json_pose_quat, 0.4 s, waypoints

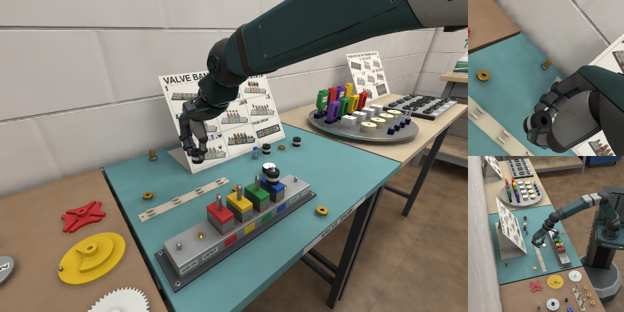R 395 -539 117, 0 -1 -100, 51 -86 1, 21, tips 15 26 124, 24 62 125, 6 63 125. Base. Camera 399 -56 360, -17 -86 -47, -98 21 -2
{"arm": {"position": [0.395, -0.539, 0.117], "rotation": [0.007, 0.964, 0.265, 0.000], "gripper": 0.021, "thumb": [0.015, 0.026, 0.124], "index": [0.024, 0.062, 0.125], "middle": [0.006, 0.063, 0.125]}, "base": [0.000, 0.000, 0.000]}

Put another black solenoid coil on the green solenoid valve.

{"arm": {"position": [0.286, -0.423, 0.162], "rotation": [0.004, 0.972, 0.233, -0.003], "gripper": 0.006, "thumb": [0.016, 0.039, 0.121], "index": [0.022, 0.054, 0.123], "middle": [0.006, 0.058, 0.123]}}
